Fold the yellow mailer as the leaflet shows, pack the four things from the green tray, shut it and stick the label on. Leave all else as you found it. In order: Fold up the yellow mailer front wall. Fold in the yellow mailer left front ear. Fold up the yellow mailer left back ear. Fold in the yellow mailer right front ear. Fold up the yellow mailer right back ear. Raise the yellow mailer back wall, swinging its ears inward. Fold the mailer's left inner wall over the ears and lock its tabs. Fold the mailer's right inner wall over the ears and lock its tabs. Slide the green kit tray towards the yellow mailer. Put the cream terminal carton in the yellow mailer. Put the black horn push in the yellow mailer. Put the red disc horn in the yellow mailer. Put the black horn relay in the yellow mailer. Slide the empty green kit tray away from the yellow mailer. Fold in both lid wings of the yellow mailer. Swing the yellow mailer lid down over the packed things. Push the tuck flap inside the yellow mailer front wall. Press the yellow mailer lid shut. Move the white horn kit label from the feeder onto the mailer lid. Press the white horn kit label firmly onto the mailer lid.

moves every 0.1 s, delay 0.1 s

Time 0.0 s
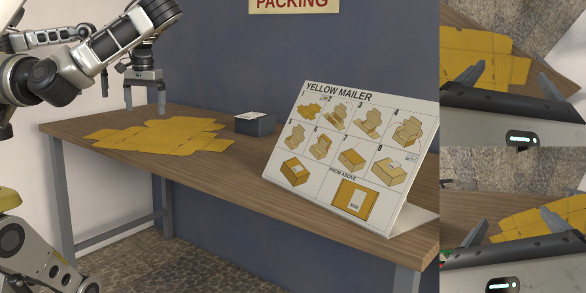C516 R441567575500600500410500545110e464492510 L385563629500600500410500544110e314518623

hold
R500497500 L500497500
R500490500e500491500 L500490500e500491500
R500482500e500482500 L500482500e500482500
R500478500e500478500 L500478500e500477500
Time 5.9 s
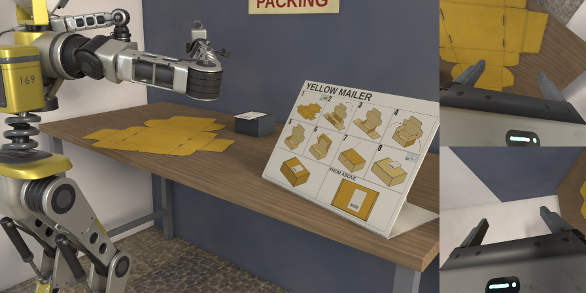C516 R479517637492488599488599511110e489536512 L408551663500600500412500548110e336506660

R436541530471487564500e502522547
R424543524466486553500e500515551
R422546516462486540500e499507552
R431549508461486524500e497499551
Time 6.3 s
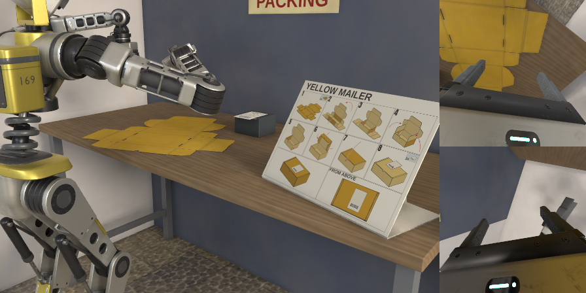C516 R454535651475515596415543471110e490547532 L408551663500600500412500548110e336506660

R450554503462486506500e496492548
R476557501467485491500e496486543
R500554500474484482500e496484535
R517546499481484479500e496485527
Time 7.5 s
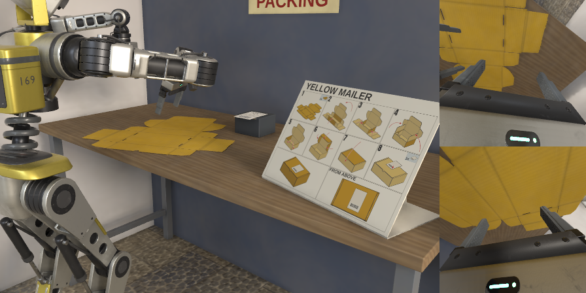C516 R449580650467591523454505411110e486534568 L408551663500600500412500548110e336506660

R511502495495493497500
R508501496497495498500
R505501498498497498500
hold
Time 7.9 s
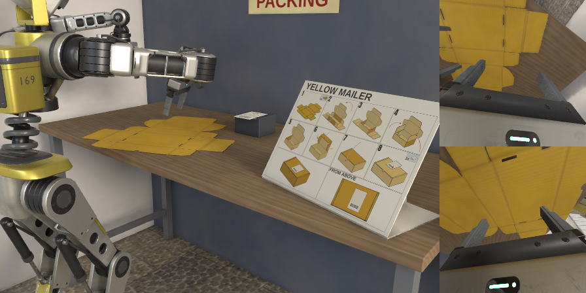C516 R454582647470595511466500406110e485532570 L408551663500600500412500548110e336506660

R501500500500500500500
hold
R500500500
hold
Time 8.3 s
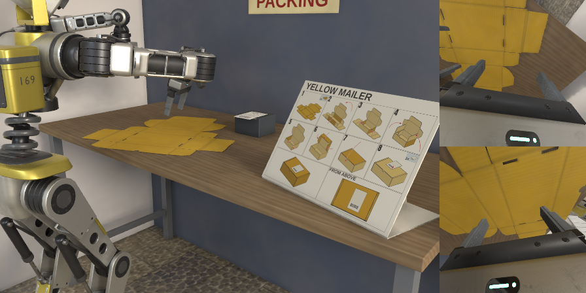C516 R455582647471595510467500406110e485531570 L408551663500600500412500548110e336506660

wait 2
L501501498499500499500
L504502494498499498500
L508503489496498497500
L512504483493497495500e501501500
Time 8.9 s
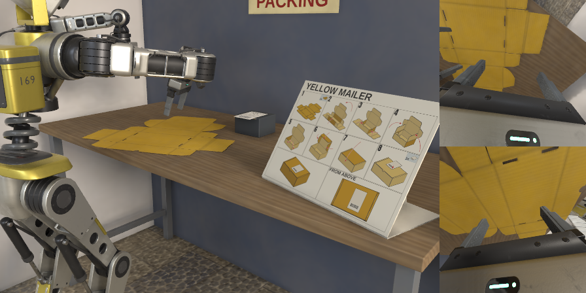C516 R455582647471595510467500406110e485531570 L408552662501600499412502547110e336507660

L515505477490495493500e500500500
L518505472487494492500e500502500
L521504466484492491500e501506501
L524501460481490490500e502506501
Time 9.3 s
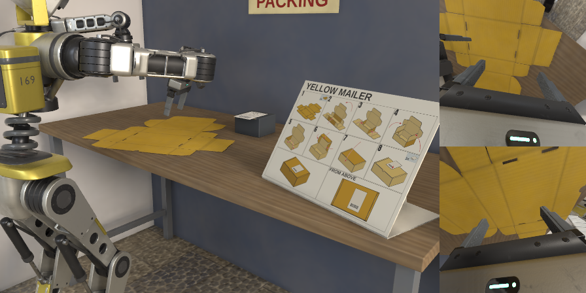C516 R455582647471595510467500406110e485532570 L414554653511598485410516540110e337507660

L525497455478488491500e501507501
L526493452475486492500e502508501
L527488450471483493500e502508501
L527483450467481495500e501509501
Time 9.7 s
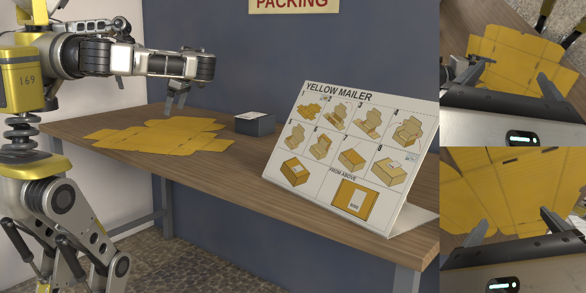C516 R455582647471595510467500406110e485531570 L425553634528587459408537515110e338510660

L526477453464479497500e501510501
L526472457461477501500e500510501
L527469463458476504500e501512501
L527468471455475508500e501513501
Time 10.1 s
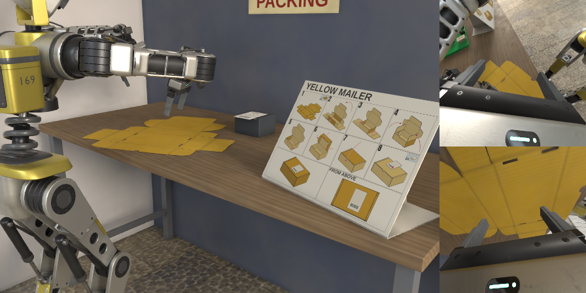C516 R455582647471595510467500406110e485531570 L436543614548557433412534466110e338514660

L526469482453474512500e501512500
Re500502501 L526474492451473516500e501513500
L525482501450473519500e501514501
L523491508449473523500e501514500
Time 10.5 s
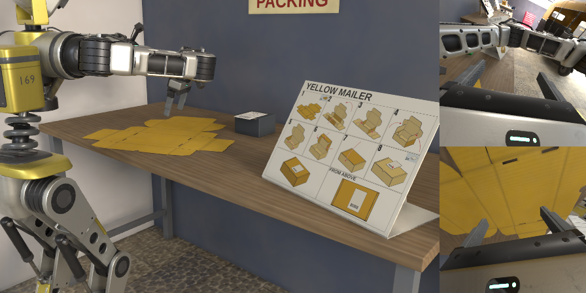C516 R455582647471595510467500406110e485531570 L448531605569518430433481428110e340519660

L520504514449473526500e501512500
L518517518450473528500
L516526518453474530500
L514530515455474531500
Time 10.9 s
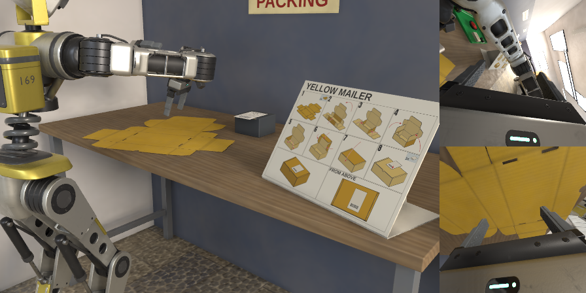C516 R455582647471595510467500406110e485531570 L457532610590505456481415451110e340524660

L511534510459474531500e517498495
L506539504462474532500
L498542499466474532500
L489545495470475532500
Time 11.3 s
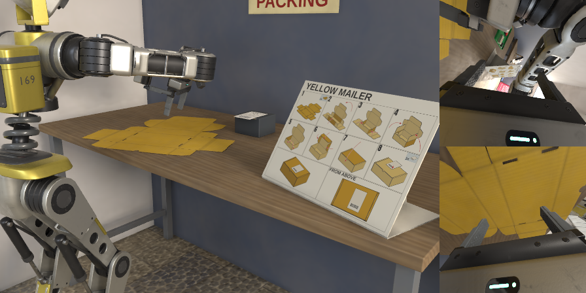C516 R455582647471595510467500406110e485531570 L461546614594530482533407514110e347525658

L480545491474475533500e518496493
L473543487477476533500e517494493
L467538484482478531500
L463533484486480530500
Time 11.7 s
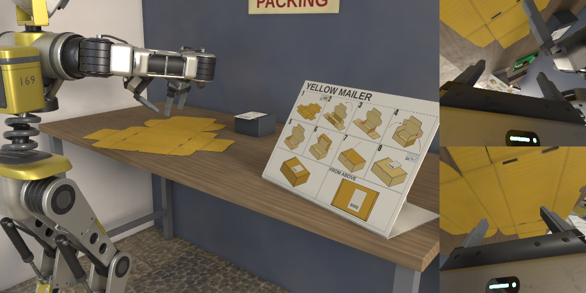C516 R455582647471595510467500406110e485531570 L454565610574567494555445563110e354524655

L461528484489481529500
L460522485492483527500
L461516486495485525500
L463511488497488523500
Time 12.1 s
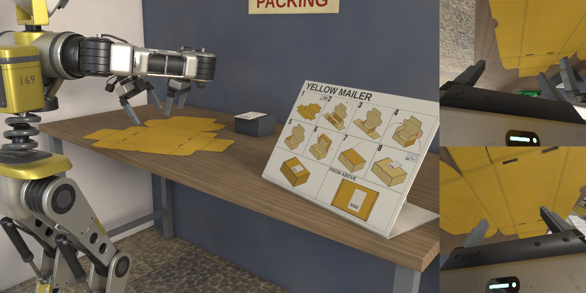C516 R455582647471595510467500406110e485531570 L437577603541591497549481585110e360524652

L467507490499490520500
L471504491500492517500
L476502493500493514500
L481501495500495510500
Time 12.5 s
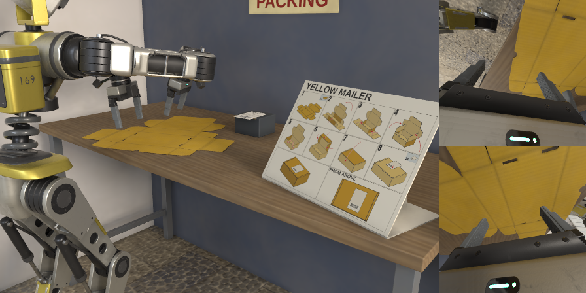C516 R455582647471595510467500406110e485531570 L422581599512599499538497592110e364523650

L487501498501497507500
L493500499501498505500
hold
L500500499
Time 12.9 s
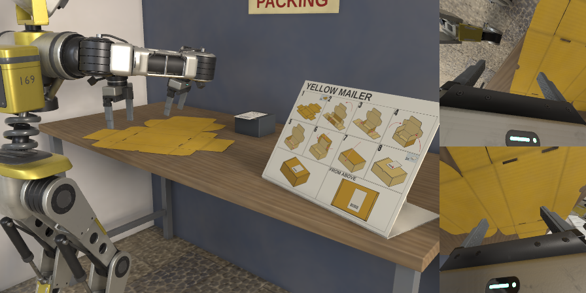C516 R455582647471595510467500406110e485531570 L416581597500600500533500594110e365522649

hold
hold
R500519500500500500488 L500515500500500500460
R500537500500500500480 L499528500500500500460
R500546499e497517499 L500529500500501499460
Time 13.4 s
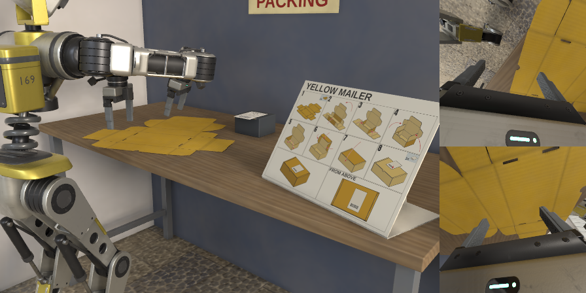C516 R455584647471595510467500406098e484532570 L416583597500600500533500594105e366523648

R500542500 L500521500500501499460
R500531500 L499513500500500500460
R500520500 L500506500500500500478
R500514500
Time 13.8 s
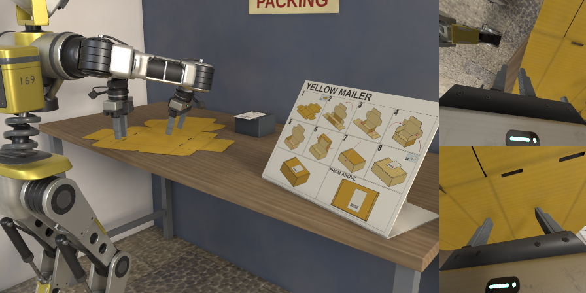C516 R455602647471595510467500406090e483539571 L416593597500600500534500594025e366528648

R499513499 L500501500
R500508500
hold
hold
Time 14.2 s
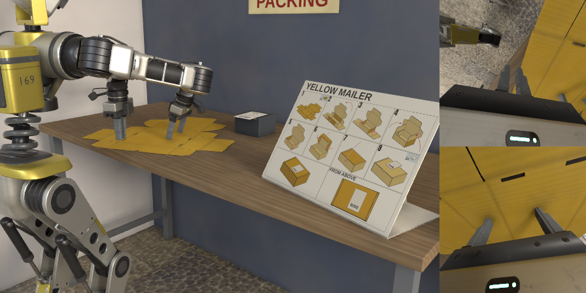C516 R455605647471595510467500406090e482541571 L416594597500600500534499594014e366529648

hold
R500512500 L499514502
R500514500 L498528502
R500515500 L498528502
L500520502
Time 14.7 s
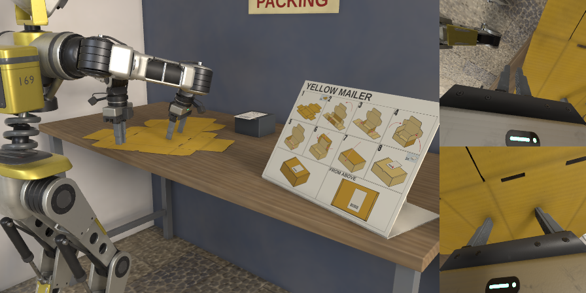C516 R455605647470595510467500406090e482541571 L415600597500600501534499594014e365532648

L501514502
L501510502
L502505505
L503503507
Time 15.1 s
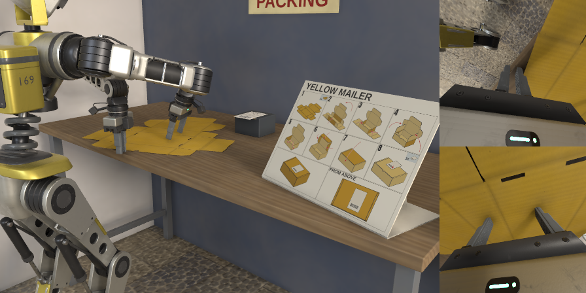C516 R455605647470595510467500406090e482541571 L415606598500600500534499594014e365536647

L504503510
L504503511
L504503511
L504502511
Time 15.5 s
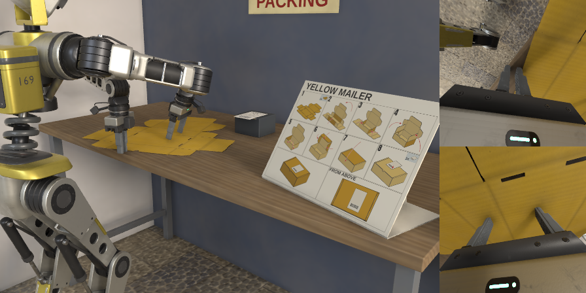C516 R455605647470595510467500406090e482541571 L416606599500600500534500594013e364536648

L503498509
L503493508
L504487507
L504484509
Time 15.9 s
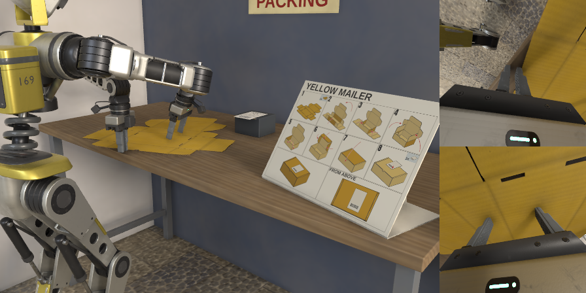C516 R455605647471595511467500406090e482541571 L416605600500600499534501594013e364535648

L505481511
L506479514
L508477518e496483505
L509477522e494482506
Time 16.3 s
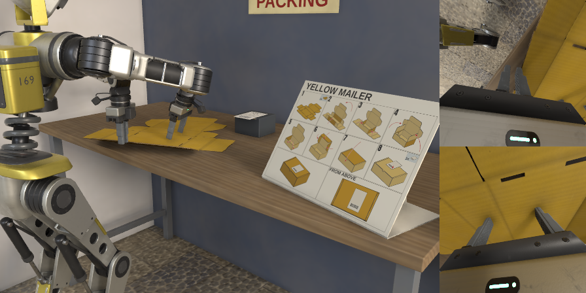C516 R455605647471595511466500406090e482541571 L416598602499600499534501594012e363531650

L511480527e493484506
L512485531
L513491534500499498500
L513498535500499496500
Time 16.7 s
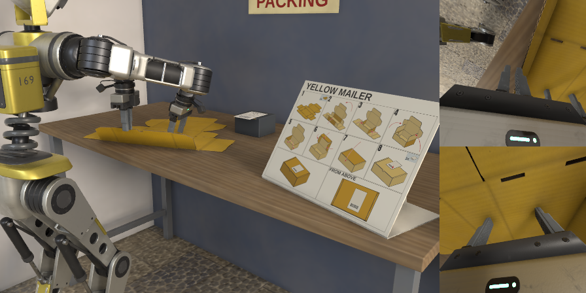C516 R455605647471595511466500406090e482541572 L419588611500600499534501594013e361525652

L512505534499500495500
L511510531499500495500
L510515528499500496500
L508519525499500496500
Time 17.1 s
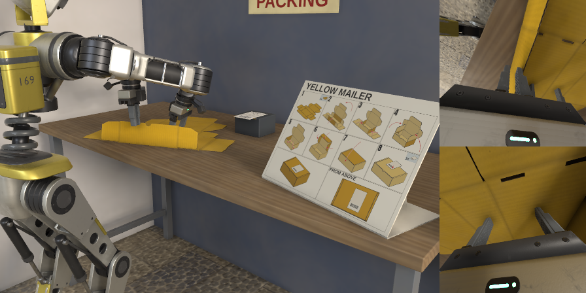C516 R455605647471595511466500406090e482541571 L424589623506600498534500594013e356526654

L506520519499500496500
L504518514499499497500
L503513508
L501506505
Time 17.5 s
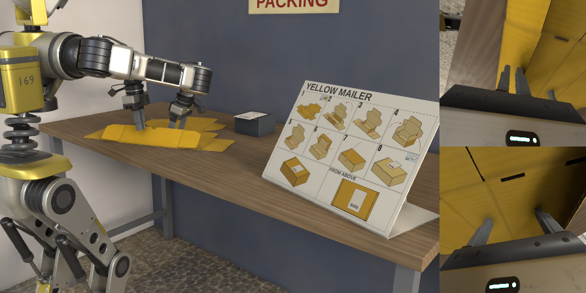C516 R455605647471595511466500406090e482541571 L427594630511599496534500594013e353531655

L495485502500500501500
L486465498501500503518e491477506
L471463493502499503500e483472509
L459476482501499504530e478480509
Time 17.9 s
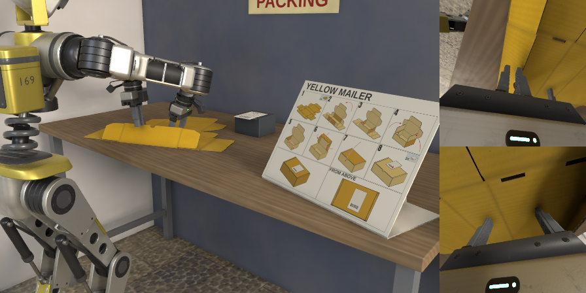C516 R455605648470595511466500406090e482541571 L424588630510599496534500594019e351527656

L452489478501500504500
L449496477501500504512
L447502476501500504500
L450504477500500504500
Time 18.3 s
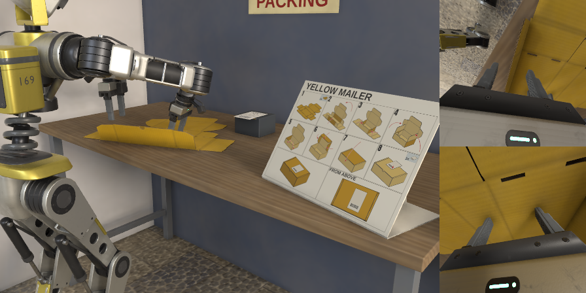C516 R455605648470595511466500406090e482541571 L405582622506600499534499594061e341521660

L460509482500500504500
L471513488
L484512493500500502500
L493507497
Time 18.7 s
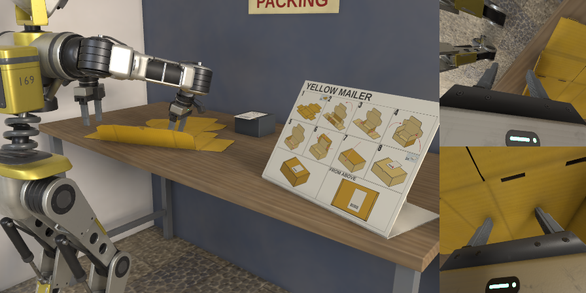C516 R455605648470595511466500406090e482541571 L387585614502600500534500594061e333523662

L498503499
hold
L501501501
hold
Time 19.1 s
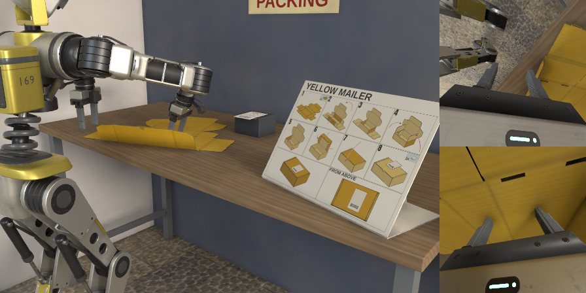C516 R455605648470595511466500406090e482541571 L385587613501600500534500594061e332524662

L501503501
L500514501
L500526502500501500500
L500531502
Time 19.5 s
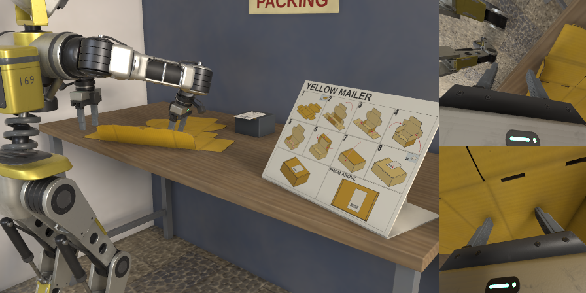C516 R455605648470595511466500406090e482541571 L385589613500600500534500594061e332525662

L500530505500501500506
L504519516e494505500
L509507529500500500510e490494502
L511501531
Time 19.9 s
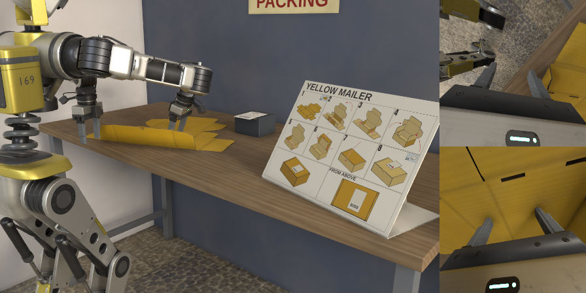C516 R455605648470595511466500406090e482541571 L385601616500600500535500594067e331531661

L510500526500500500512
L513500521
L517500518499500498508
L521500514499500497500
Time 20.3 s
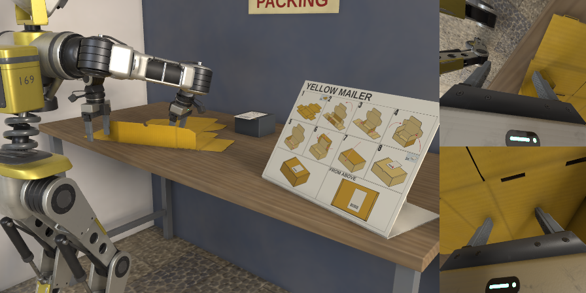C516 R455605648470595511466500406090e482541571 L389601626501600500535500594088e329529662

L523501509499500496500
L526501503498500496500
L528501498498500495488
L528501495498500495500
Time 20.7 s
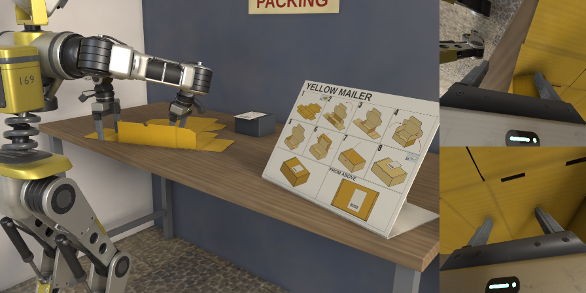C516 R455605648470595511466500406090e482541571 L399601631506600498535500594096e332530661

L527501494498500496476
L524500494499500497500
L521501493499500497473
L518501495
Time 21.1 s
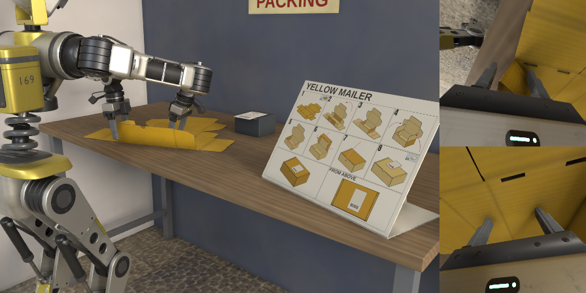C516 R455605648470595511466500406090e482541571 L409601628511599496535500594064e340532660

L514501497500500499476
L511501497
L508501497
hold
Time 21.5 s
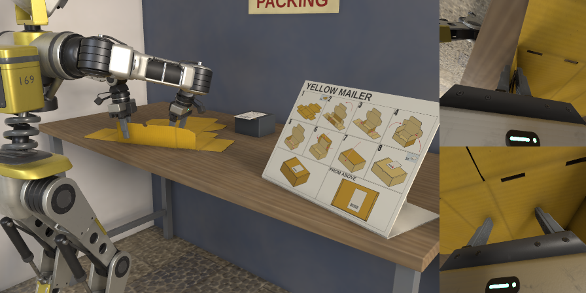C516 R455605648470595511466500406090e482541571 L416601626514599496535499594014e344533658

L503499499499500500516
L502491499e501492501
L500480500e500486502
L500465501e498480503
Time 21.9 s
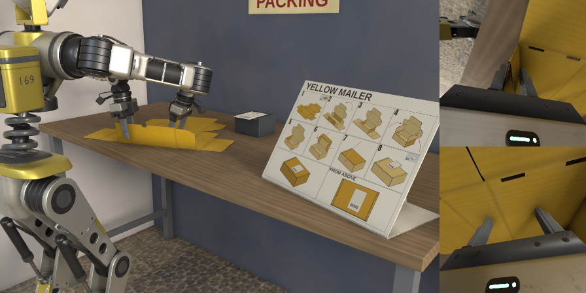C516 R455605648470595511466500406090e482541571 L418599625514599495535499594030e346532658

L499456504e497475503
L496462518500500502500e491478504
L491475532500500503497
L485490541500500503500
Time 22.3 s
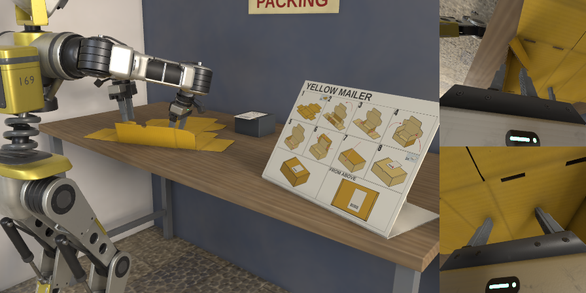C516 R455605648470595511466500406090e482541572 L417583628513599496535499594030e344523659

L480499545501500503496
L477503546501500503500
L478504546501500503496
L482507547501500503500
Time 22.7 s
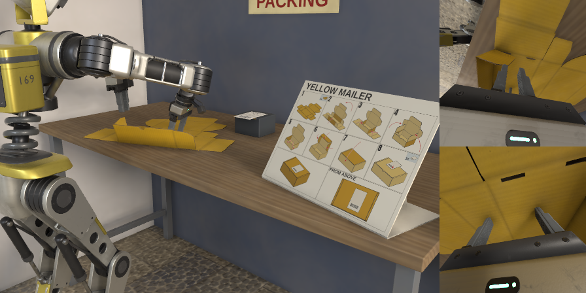C516 R455605648470595511466500406090e482541571 L408580646509600497535500594023e333521662

L485511547501500503496
L489514548501500503500
L493517547501500503500e503503500
Re500504498 L495524543501500503500
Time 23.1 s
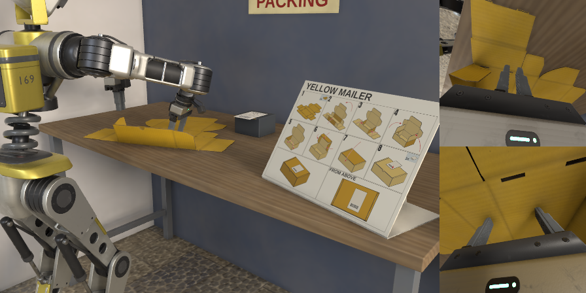C516 R455605648470595511466500406090e482541571 L402584666505600498535500594015e327523662

L496529536502500503500
L498531522
L499528508501500502500
L501519501
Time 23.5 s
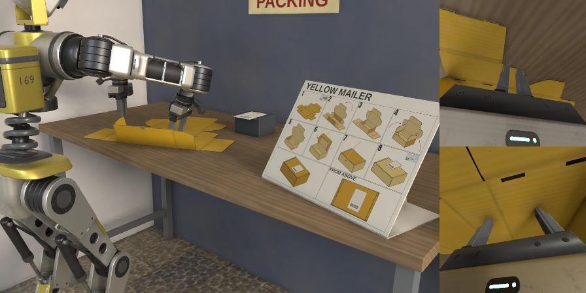C516 R455605648470595511466500406090e482541572 L400595681501600499535500594015e331527662

L501510500
L501504501
hold
hold
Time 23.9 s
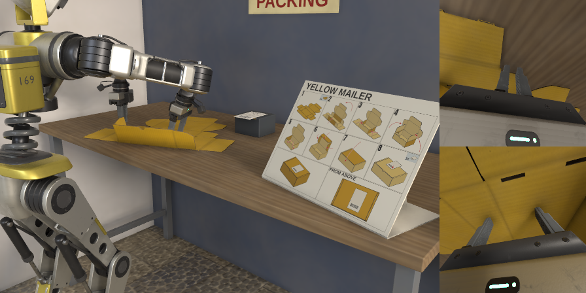C516 R455605648470595511466500406090e482541572 L400600681500600500535500594015e332530661

hold
hold
L501502501
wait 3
L502509500
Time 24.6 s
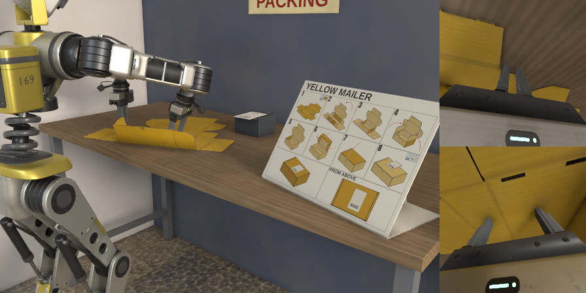C516 R455605648470595511466500406090e482541572 L400600681500600500535500594015e332530661

L503517500
L502518500
L502512501
L504507500
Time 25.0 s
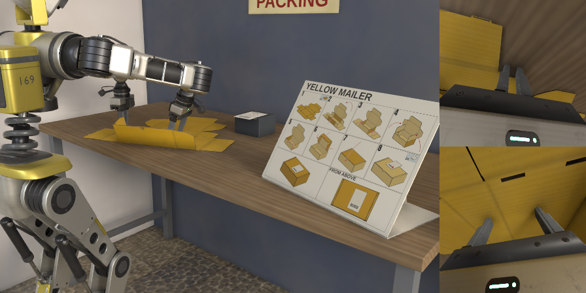C516 R455605648470595511466500406090e482541572 L400606681500600500535500594015e334533661

L506504499
L509504498
L511504497
L511503496
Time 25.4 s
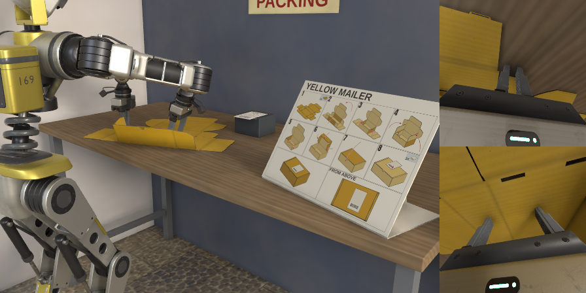C516 R455605648471595511466500406090e482541572 L402606681500600500535500594015e335533660

L509502496
L509498496
L509493496
L511486496
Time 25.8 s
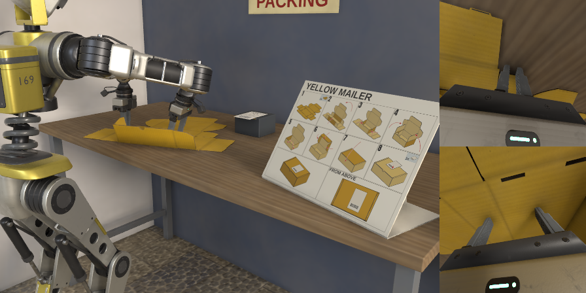C516 R455605648471595511466500406090e482541572 L402606681498600501534500594015e337533660

R498515497 L513481495
L515478493
L511478497
L515479496501500499500
